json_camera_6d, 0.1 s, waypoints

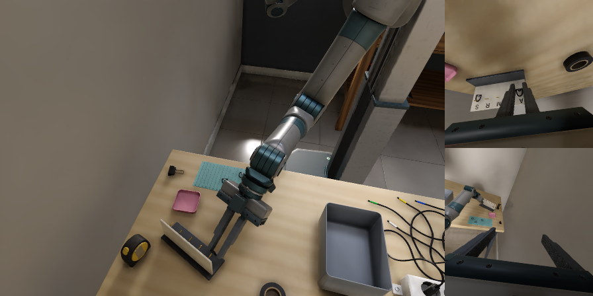R 41 -554 937, -59 79 -16, -81 -57 14, 128. L -13 256 700, -47 87 14, 75 48 -46, 20. Camera 739, -1 -69 -72
{"right": {"position": [0.041, -0.554, 0.937], "rotation": [-0.020, -0.206, -0.978, -0.809, -0.572, 0.137], "gripper": 0.128}, "left": {"position": [-0.013, 0.256, 0.700], "rotation": [0.466, 0.116, 0.877, 0.748, 0.479, -0.460], "gripper": 0.020}}

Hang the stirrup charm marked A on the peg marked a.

{"right": {"position": [0.041, -0.555, 0.937], "rotation": [-0.019, -0.206, -0.978, -0.808, -0.573, 0.136], "gripper": 0.128}, "left": {"position": [-0.017, 0.262, 0.698], "rotation": [0.466, 0.116, 0.877, 0.748, 0.479, -0.460], "gripper": 0.019}}
